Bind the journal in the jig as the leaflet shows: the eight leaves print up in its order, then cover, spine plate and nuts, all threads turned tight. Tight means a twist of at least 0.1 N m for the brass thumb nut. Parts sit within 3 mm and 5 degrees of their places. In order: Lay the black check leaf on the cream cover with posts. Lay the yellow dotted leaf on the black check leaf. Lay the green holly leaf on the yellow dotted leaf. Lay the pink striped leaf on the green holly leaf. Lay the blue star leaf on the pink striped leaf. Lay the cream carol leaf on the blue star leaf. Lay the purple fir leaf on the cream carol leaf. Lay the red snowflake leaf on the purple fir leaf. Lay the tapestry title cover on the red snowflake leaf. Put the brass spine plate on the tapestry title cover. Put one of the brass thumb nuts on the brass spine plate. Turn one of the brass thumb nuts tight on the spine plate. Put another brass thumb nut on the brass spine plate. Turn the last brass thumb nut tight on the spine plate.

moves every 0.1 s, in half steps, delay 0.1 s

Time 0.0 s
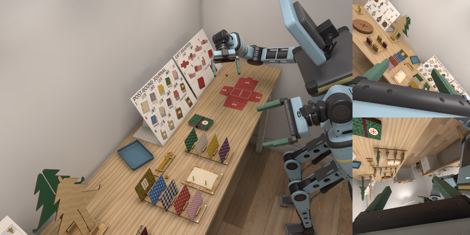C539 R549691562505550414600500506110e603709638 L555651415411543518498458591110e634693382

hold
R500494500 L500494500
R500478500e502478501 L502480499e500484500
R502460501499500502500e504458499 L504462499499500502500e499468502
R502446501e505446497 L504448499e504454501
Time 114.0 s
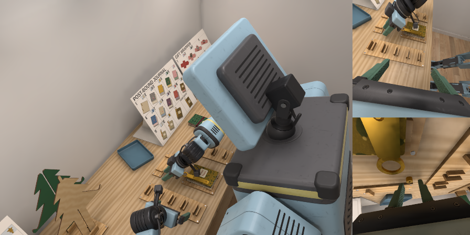C539 R467758461437577510484500401036e557695505 L483730399532571563589500455110e482710292

R500512500
R500510500
R500510500
R500500500
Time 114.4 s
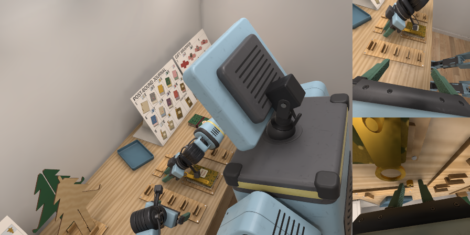C539 R467759461436576510484500401036e557696505 L483730399532571563589500455110e482710292

hold
hold
hold
hold
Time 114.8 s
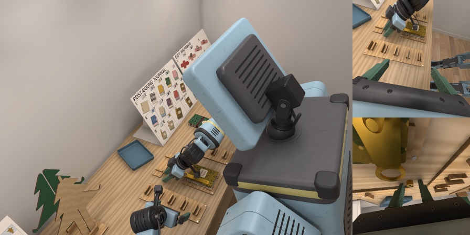C539 R467759461437577510484500401036e557696505 L483730399532571563589500455110e482710292

hold
R500498500
R500498500500500500464
hold
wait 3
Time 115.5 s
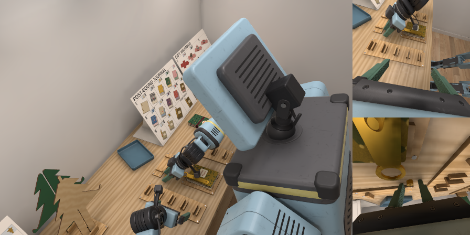C539 R467759461437577510484500401036e557695505 L483730399532571563589500455110e482710292

hold
hold
hold
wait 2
R500482500
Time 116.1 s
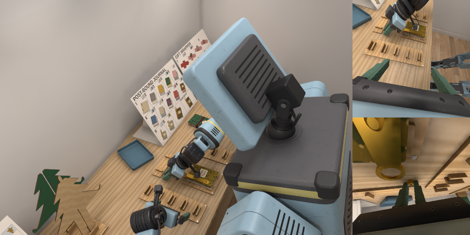C539 R467759461437577510484500401015e557695505 L483730399532571563589500455110e482710292

R504464499
R526456495
R555460488
R577462484
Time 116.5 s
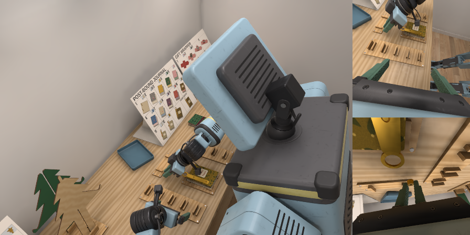C539 R471752460437577510484500401015e560692508 L483730399532571563589500455110e482710292

R590466482
R597474481
R597480481
R586488482
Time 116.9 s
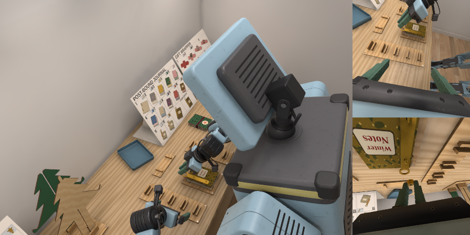C539 R491745456436577510484500401015e571691513 L483730399532571563589500455110e482710292

R568500486
R540514492
R513522497
R500516500
